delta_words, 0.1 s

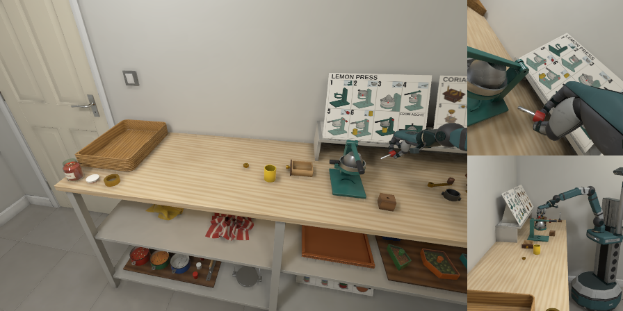R 621 555 881, -2 95 31, -20 -30 93, 7, tips 15 30 124, 16 59 126, 7 45 63. Base. Camera 725, -2 53 85, 100 3 0

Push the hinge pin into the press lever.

R left 2 up 4 away 21 tipnear 3 cw 6 tipleft 7 close 7t503529488i505471486m500500500 B500500500
